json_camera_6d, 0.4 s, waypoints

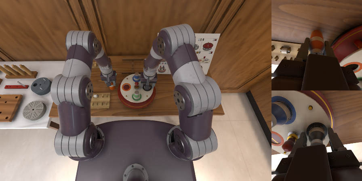R 77 -31 838, 0 46 89, 100 0 0, 62. L -175 -50 899, 0 47 88, 100 1 0, 41. Base. Head 0 62. Camera 837, 0 -47 -88
{"right": {"position": [0.077, -0.031, 0.838], "rotation": [0.001, -0.886, 0.464, 1.000, 0.002, 0.001], "gripper": 0.062}, "left": {"position": [-0.175, -0.050, 0.899], "rotation": [0.004, -0.881, 0.473, 1.000, 0.005, 0.001], "gripper": 0.041}, "base": [0.000, 0.000, 0.000], "head": [-0.001, 1.083]}

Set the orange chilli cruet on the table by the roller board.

{"right": {"position": [0.077, -0.031, 0.838], "rotation": [0.001, -0.887, 0.462, 1.000, 0.002, 0.002], "gripper": 0.036}, "left": {"position": [-0.175, -0.050, 0.899], "rotation": [0.004, -0.880, 0.474, 1.000, 0.005, 0.001], "gripper": 0.062}, "base": [0.000, 0.000, 0.000], "head": [-0.001, 1.083]}
